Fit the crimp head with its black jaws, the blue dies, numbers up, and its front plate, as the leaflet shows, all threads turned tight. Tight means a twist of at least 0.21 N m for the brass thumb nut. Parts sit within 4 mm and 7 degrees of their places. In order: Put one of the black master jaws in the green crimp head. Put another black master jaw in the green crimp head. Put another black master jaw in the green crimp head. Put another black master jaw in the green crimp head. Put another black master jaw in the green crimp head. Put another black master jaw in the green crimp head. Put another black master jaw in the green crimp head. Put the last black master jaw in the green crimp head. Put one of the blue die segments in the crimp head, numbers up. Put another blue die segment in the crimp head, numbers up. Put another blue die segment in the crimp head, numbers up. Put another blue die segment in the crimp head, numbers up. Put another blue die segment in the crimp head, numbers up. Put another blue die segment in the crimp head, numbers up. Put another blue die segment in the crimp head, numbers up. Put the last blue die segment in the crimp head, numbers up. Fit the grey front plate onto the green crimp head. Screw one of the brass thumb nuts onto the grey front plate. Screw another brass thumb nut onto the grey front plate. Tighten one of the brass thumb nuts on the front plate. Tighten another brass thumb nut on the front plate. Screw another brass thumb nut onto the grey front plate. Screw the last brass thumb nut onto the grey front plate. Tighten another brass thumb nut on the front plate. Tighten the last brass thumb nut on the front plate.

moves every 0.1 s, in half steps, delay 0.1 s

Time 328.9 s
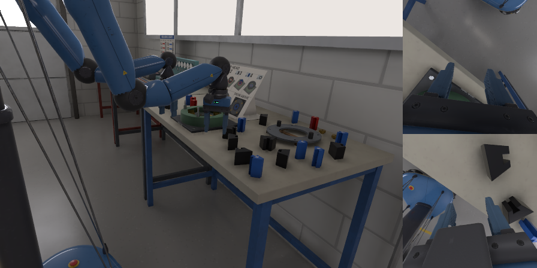C520 R516583478500600500598500478056e451542437 L466583530500600500413500550056e390535508

B518489489
B522485487
B526483485
B528482482
B530480480
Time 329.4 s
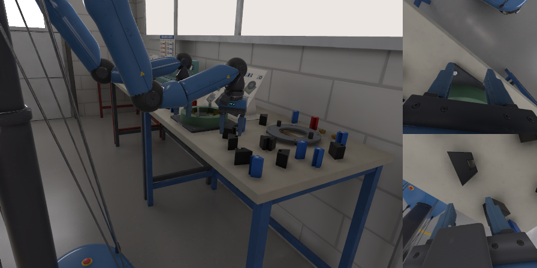C520 R534583473500600500596500473056e465542436 L486583528500600500416500555056e409535510

B532479480
B533479480
B533478480
B532479480
B530480481
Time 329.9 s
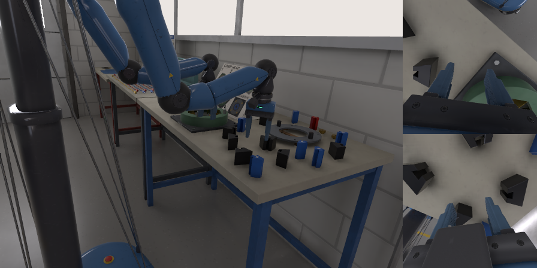C520 R557583466500600500594500466056e486542433 L513583524500600500421500561056e435535512

B527482483
B524484485
B521487487
B517490490
B512493493
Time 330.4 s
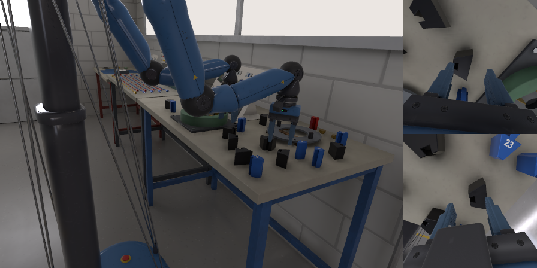C520 R573584459499600500592500461056e500542431 L532583519500600500424500565056e453535511

B506495495
hold
hold
hold
hold
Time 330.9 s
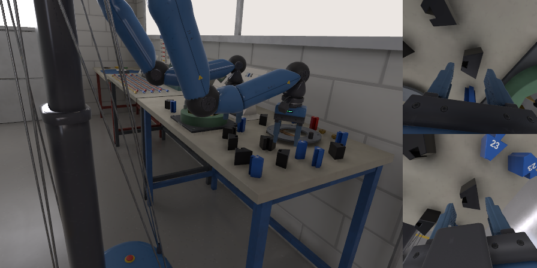C520 R574583457500600500592500460056e501542430 L534583518500600500425500566056e456535511

hold
hold
hold
hold
hold
